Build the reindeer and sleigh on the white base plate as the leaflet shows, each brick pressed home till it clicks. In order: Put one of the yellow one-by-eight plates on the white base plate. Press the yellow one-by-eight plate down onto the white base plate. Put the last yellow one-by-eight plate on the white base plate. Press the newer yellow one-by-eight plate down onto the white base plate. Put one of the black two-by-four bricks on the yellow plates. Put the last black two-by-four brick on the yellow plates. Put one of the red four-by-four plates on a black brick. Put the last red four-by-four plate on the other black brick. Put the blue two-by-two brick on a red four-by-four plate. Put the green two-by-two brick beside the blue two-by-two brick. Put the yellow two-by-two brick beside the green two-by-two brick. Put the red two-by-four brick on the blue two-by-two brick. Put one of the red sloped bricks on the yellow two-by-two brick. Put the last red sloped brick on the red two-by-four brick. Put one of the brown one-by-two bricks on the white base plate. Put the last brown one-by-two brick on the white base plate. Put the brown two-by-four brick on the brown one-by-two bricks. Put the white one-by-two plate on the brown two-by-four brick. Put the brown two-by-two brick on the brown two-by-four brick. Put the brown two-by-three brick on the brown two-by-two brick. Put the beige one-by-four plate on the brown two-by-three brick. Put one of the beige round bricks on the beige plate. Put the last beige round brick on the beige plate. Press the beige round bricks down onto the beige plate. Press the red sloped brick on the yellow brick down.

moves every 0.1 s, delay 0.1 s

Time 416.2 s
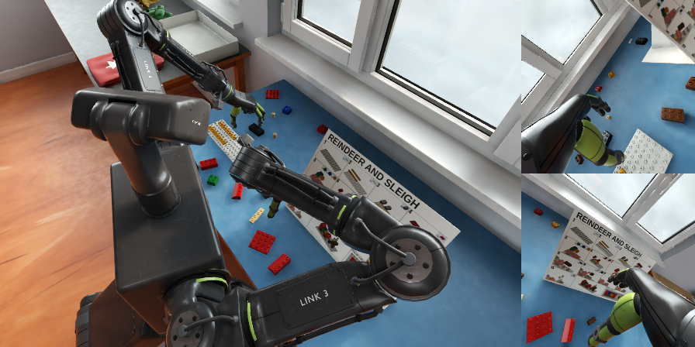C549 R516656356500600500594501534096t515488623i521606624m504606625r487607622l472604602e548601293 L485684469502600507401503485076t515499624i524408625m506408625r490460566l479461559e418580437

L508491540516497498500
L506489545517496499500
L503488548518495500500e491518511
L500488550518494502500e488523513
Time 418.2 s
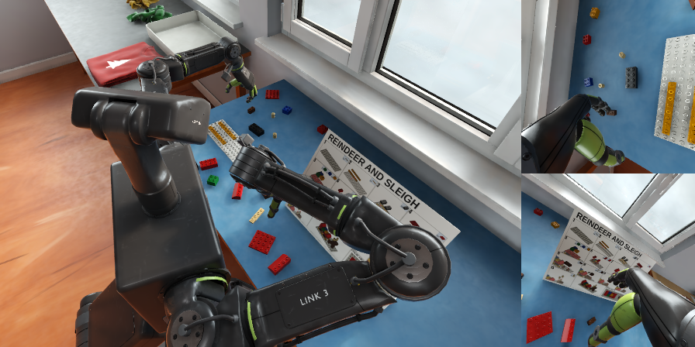C549 R517656356500600500594501534096t515488623i521606624m504606625r487607622l472604602e548601293 L475691519462588527410458510076t515499624i524408625m506408625r490460566l479461559e418633460

L518502474483523493500
L517500475485523491500e517514503
L516499478487521490500
L514496481489518490500
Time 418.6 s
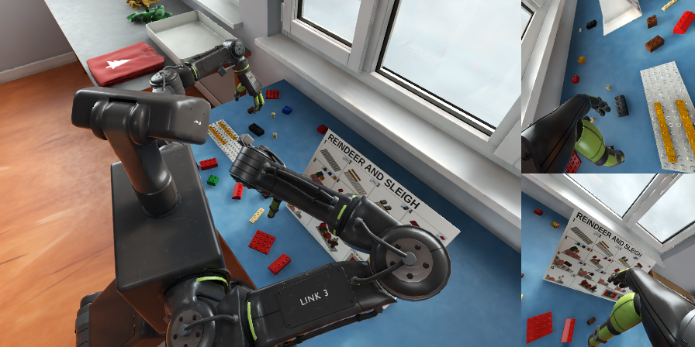C549 R517656356500600500594501534096t515488623i521606624m504606625r487607622l472604602e548601293 L483694507479597513417475550076t515499624i524408625m506408625r490460566l479461559e425641461

L513496483491515490500
L510496486493513492500
L507496489495510493500
L505496492497506495500
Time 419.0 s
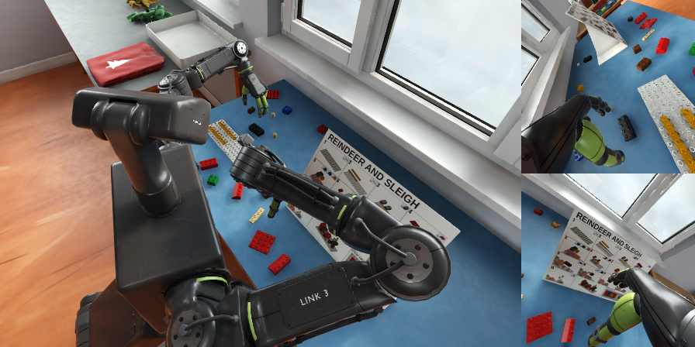C549 R517656356500600500594501534096t515488623i521606624m504606625r487607622l472604602e548601293 L490693500495600503430495571076t515499624i524408625m506408625r490460566l479461559e430645462

hold
hold
L499498499500500500500
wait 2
L499508499
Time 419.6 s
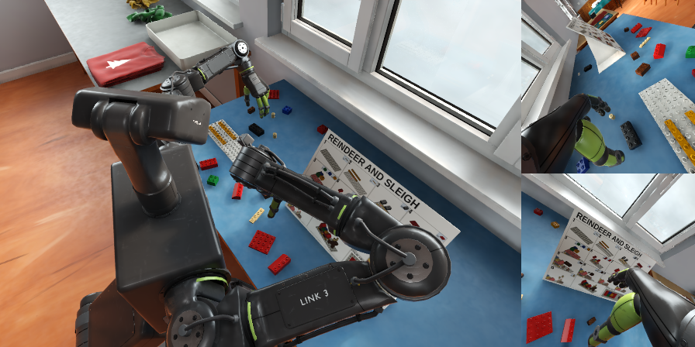C549 R517656356500600500594501534096t515488623i521606624m504606625r487607622l472604602e548601293 L491692498500600500434500575076t515499624i524408625m506408625r490460566l479461559e431646462

L499516499
L498521499
L498521500
L499518500
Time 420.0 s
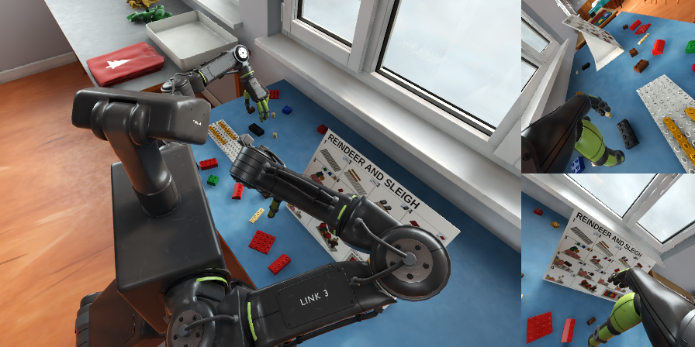C549 R517656356500600500594501534096t515488623i521606624m504606625r487607622l472604602e548601293 L491698498500600500434500575076t515499624i524408625m506408625r490460566l479461559e432648461

L500514499
L499507498
hold
hold
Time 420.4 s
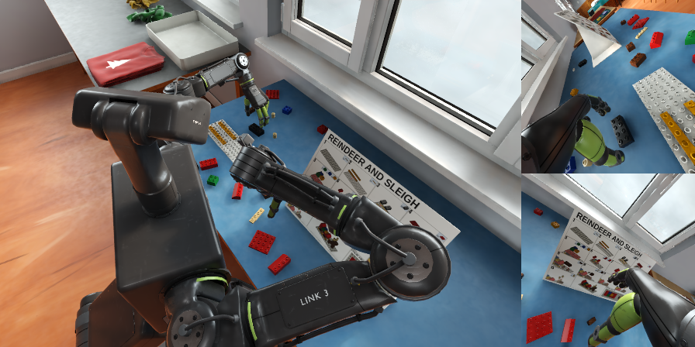C549 R517656356499600500594501534096t515488623i521606624m504606625r487607622l472604602e548601293 L491705498500600500434500575076t515499624i524408625m506408625r490460566l479461559e432650461

hold
L501505497500501500500
L502512496
L502516495
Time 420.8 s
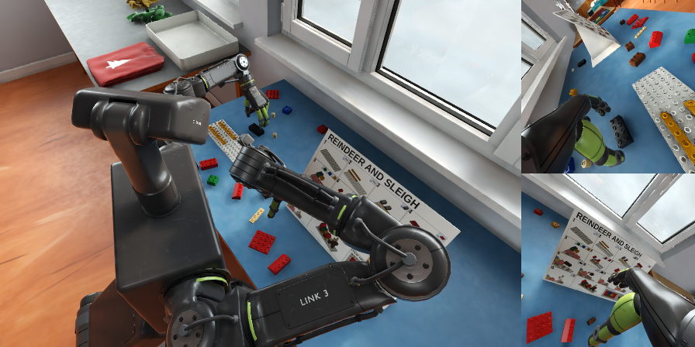C549 R517656356500600500594501534096t515488623i521606624m504606625r487607622l472604602e548601293 L491707498500600500435500576076t515499624i524408625m506408625r490460566l479461559e433650461

L501516496
L500514497
L500510499t500494500i500505500m500505500
L500505499
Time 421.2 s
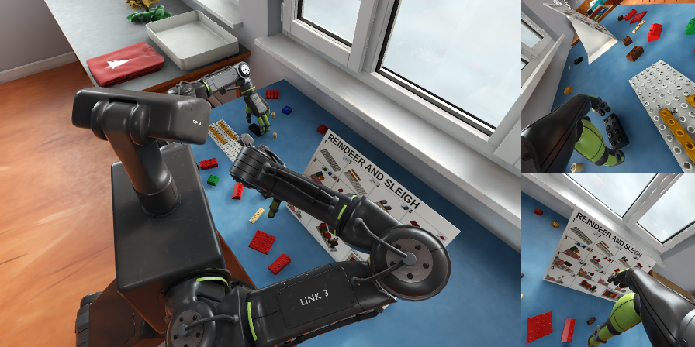C549 R517656356500600500594501534096t515488623i521606624m504606625r487607622l472604602e548601293 L492714497500600500435500576076t515499624i524408625m506408625r490460566l479461559e434653460

Lt500494500i500505500m500505500
L499499498t500495500i500505500m500505500
L499500498t500495500i500505500m500505500
L499500499t500499500i500505500m500505500
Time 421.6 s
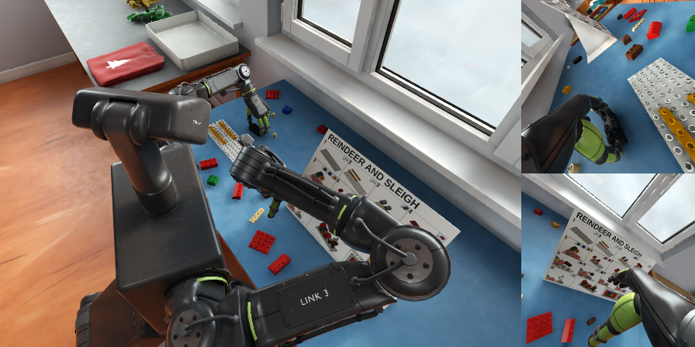C549 R517656356500600500594501534096t515488623i521606624m504606625r487607622l472604602e548601293 L492715497500600500435500576062t515492624i524415625m506415625r490460566l479461559e434654460

Lt500493500i500503500m500503499r500500499
L499495499t501479498i499508499m500508498r500500497l500500498
L499491499t502466494i499514499m500514497
L499486499t503464493i499517499m499516497r500500497l501500497
L500483498t503464492i499519498m499518496r500500497
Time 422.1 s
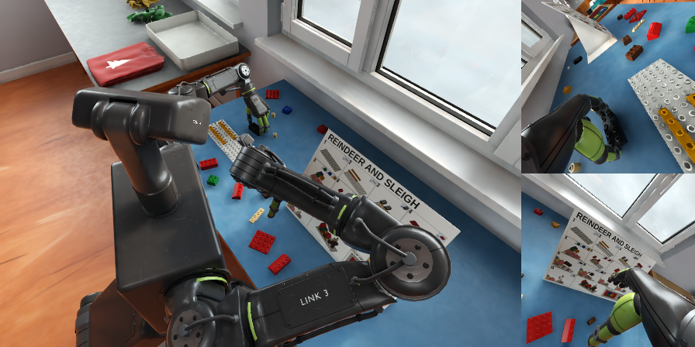C549 R517656356500600500594501534096t515488623i521606624m504606625r487607622l472604602e548601293 L491714497500600500435500576058t515489624i524416625m506416625r490460564l479461558e434654460

L500482498m499519496r500500497l501499498
L500484499r500500497l500499498
L500490499r500500497l500500498
Lm500518496l500500498
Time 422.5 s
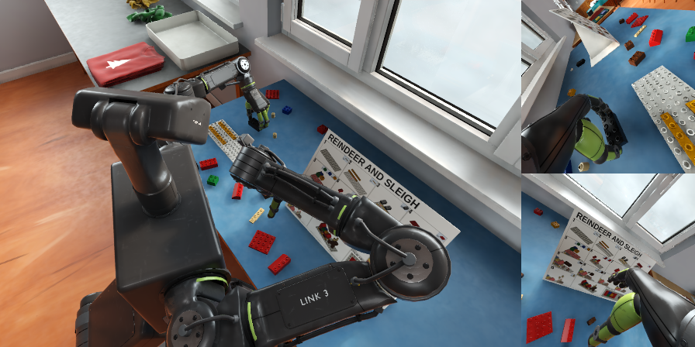C549 R517656356500600500594501534096t515488623i521606624m504606625r487607622l472604602e548601293 L492707497500600500435500576057t515489624i524416626m506416625r490460561l479460555e432651461

L499498499r500499497l500499498
hold
L499498498
L495494497500497500500r500499499l500499499
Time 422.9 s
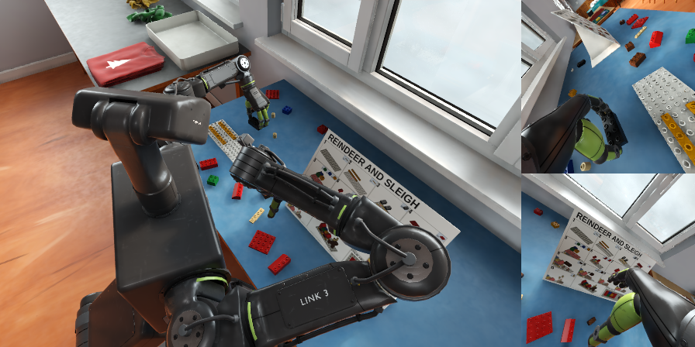C549 R517656356500600500594501534096t515488623i521606624m504606625r487607622l472604602e548601293 L492707497500600500435500576057t515489624i524416626m507416625r490459557l479459552e432651461

L490491496500494500500
L487493495500489500500
L487496494500485500500r499499499l500500499
L487497494500484500500
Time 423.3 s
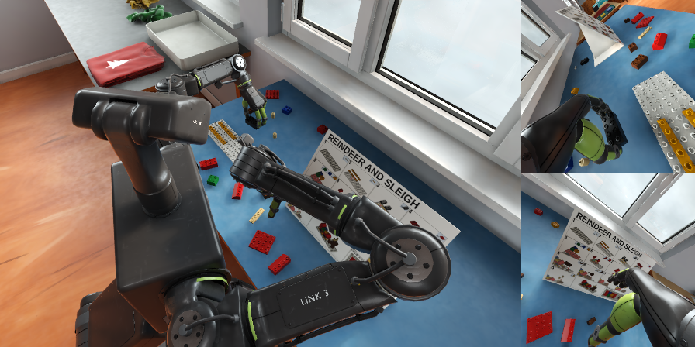C549 R517656356499600500594501534096t515488623i521606624m504606625r487607622l472604602e548601293 L488705496499600500428500569057t515489624i524416626m507416625r490459557l478458552e425646461

L488498495500484499500
L488498495499483499500
L488499495499482500500
L488499496500483500500e490475494
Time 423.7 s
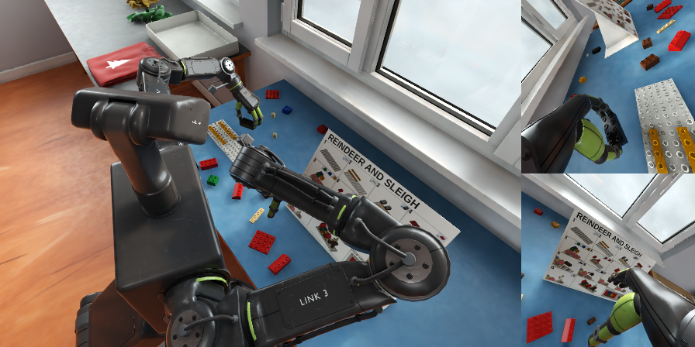C549 R517656356500600500594501534096t515488623i521606624m504606625r487607622l472604602e548601293 L483704494500600499413500549057t515489624i524416626m507416625r490458556l478458551e416627459

L488499496500483500500e488481493
L489499496500483500500e488483492
L489500496500483500500e488487492
L489499495499483500500e487490492
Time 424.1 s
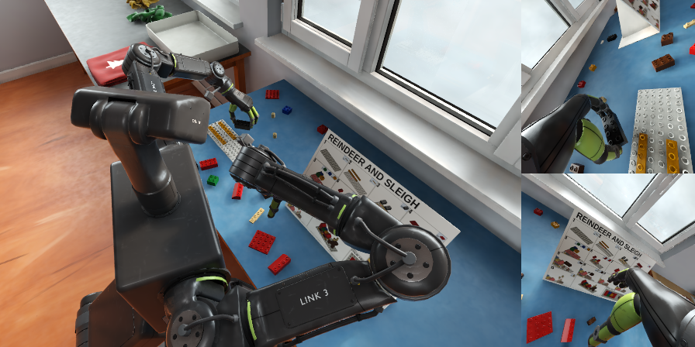C549 R517656356500600500594501534096t515488623i521606624m504606625r487607622l472604602e548601293 L478704493499600499403499525057t515489624i524416626m507416625r490458556l478458551e412617456

L489499496499483500500e487490491
L489499496500483500500e487491491
L488500496500484500500e487492491
L489499496500484500500e489492492
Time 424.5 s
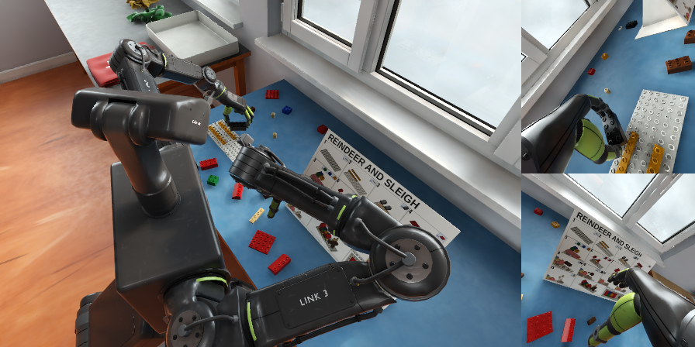C549 R516656356500600500594501534096t515488623i521606624m504606625r487607622l472604602e548601293 L473705491500600498400500499057t515489624i524416626m507416625r490458556l478458551e406612452

L489500496500483500500e490492492
L489500496500483500500e491492492
L488500495500483500500e493492492
L488501495499484500500e495491493
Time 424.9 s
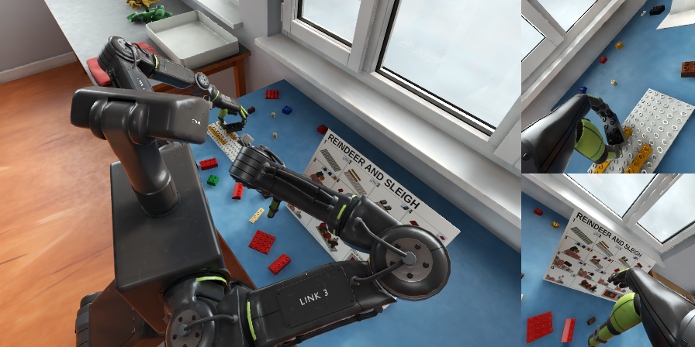C549 R516656356500600500594501534096t515488623i521606624m504606625r487607622l472604602e548601293 L468705490500600498404500473057t515489624i524416626m507416625r490458556l478458551e401608448

L487501495499484500500e498490494
L487502496500484500500e499490495
L487504495500486500500e500492496
L491506496500492500500e500499499
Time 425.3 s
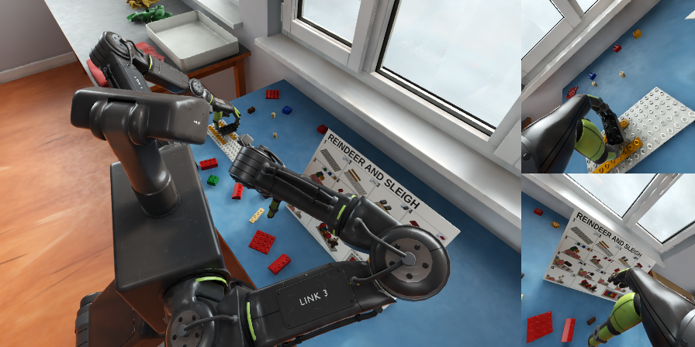C549 R516656356500600500594501534096t515488623i521606624m504606625r487607622l472604602e548601293 L462706488501600497413500450057t515489624i524416626m507416625r490458556l478458551e400604445

L495508497e499505502
L499505499e499506502
Le499503501
hold
